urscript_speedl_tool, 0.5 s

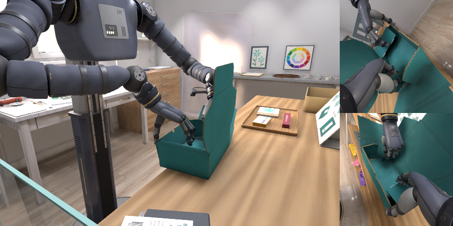R 5 272 600, 0 100 0, 100 0 7, 84, tips 15 -3 124, 21 96 125, 4 96 125, -12 97 122, -28 97 106. L 161 305 709, 27 95 -18, 53 1 85, 0, tips 18 -44 122, 21 -56 126, 4 -51 124, -12 -47 120, -28 -51 110. Base. Camera 1195, 0 29 96, 100 2 0

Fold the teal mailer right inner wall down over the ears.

speedl(in_tool([-0.015, 0.023, 0.000, 0.00, 0.00, 0.00]), a=5) # right
rq_move(66) # right
set_thumb([-0.001, 0.003, 0.001]) # right
set_index([0.000, 0.000, 0.000]) # right
set_middle([0.000, 0.000, 0.000]) # right
set_ring([0.000, 0.000, 0.000]) # right
set_little([0.000, 0.000, 0.000]) # right
speedl(in_tool([0.000, 0.000, 0.000, 0.00, 0.00, 0.00]), a=5) # left
rq_move(255) # left
set_thumb([0.000, 0.000, 0.000]) # left
set_index([0.000, 0.000, 0.000]) # left
set_middle([0.000, 0.000, 0.000]) # left
set_ring([0.000, 0.000, 0.000]) # left
set_little([0.000, 0.000, 0.000]) # left
set_base([0.000, 0.000, 0.000])
